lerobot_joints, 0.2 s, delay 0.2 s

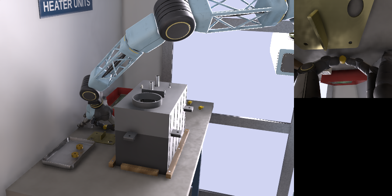R joints -32 90 -40 63 17 43 16, 851 27 9, 3 -51 -86, 100 -4 6, 14, tips 0 -21 158, 30 122 159, 0 16 160, -30 121 160. Torso joints 657. Base. Camera 276 1221 651, 28 -89 -35, -95 -30 2
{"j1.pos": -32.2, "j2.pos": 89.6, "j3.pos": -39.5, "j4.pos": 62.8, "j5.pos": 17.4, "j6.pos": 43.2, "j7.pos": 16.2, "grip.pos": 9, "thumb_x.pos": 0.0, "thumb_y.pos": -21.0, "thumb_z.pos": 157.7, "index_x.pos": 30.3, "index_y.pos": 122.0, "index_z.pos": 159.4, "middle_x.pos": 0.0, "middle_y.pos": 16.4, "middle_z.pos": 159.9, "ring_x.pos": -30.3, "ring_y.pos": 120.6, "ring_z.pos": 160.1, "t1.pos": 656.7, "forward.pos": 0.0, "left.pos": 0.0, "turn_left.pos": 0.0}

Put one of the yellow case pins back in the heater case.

{"j1.pos": -32.0, "j2.pos": 88.9, "j3.pos": -39.5, "j4.pos": 62.5, "j5.pos": 16.9, "j6.pos": 45.3, "j7.pos": 15.4, "grip.pos": 0, "thumb_x.pos": 0.0, "thumb_y.pos": -15.0, "thumb_z.pos": 154.7, "index_x.pos": 30.3, "index_y.pos": 108.9, "index_z.pos": 169.9, "middle_x.pos": 0.0, "middle_y.pos": 6.4, "middle_z.pos": 154.9, "ring_x.pos": -30.3, "ring_y.pos": 107.7, "ring_z.pos": 168.8, "t1.pos": 656.5, "forward.pos": 0.1, "left.pos": 0.0, "turn_left.pos": 0.0}
